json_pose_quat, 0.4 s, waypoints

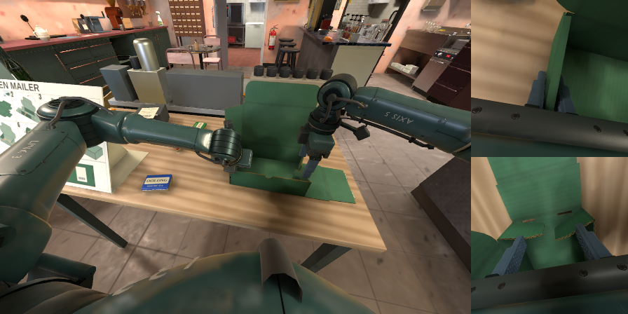R 475 -121 78, 1 1 -100, -100 0 -1, 78. L 483 91 23, 57 0 -82, 0 -100 0, 15. Base. Head 11 43. Camera 108 17 409, 72 14 -68, 20 -98 0
{"right": {"position": [0.475, -0.121, 0.078], "rotation": [0.008, -0.707, 0.707, 0.002], "gripper": 0.078}, "left": {"position": [0.483, 0.091, 0.023], "rotation": [0.001, 0.955, 0.001, 0.296], "gripper": 0.015}, "base": [0.000, 0.000, 0.000], "head": [0.200, 0.750]}

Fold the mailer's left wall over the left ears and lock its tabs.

{"right": {"position": [0.475, -0.122, 0.065], "rotation": [0.005, -0.706, 0.708, 0.003]}, "left": {"position": [0.487, 0.091, 0.026], "rotation": [-0.003, 0.949, 0.000, 0.314]}}
